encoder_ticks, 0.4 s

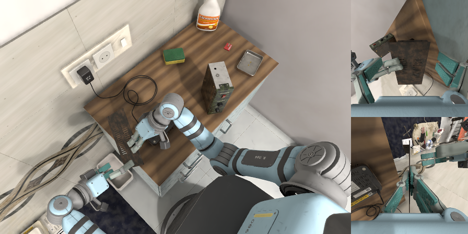R joints 26 -3 96 30 -102 31, 473 -75 147, 27 53 -80, 23 77 59, 1. L joints 40 -1 51 58 -94 -32, 469 4 126, -8 -85 -52, 54 40 -74, 120. Torso joints 372. Camera 247 53 952, 20 -34 -92, -80 -59 4
2346,2014,3141,2386,889,2402,1,2500,2031,2627,2703,975,1684,120,372

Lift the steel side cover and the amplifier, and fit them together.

2345,2014,3144,2387,889,2402,0,2487,2008,2616,2684,1000,1672,120,372
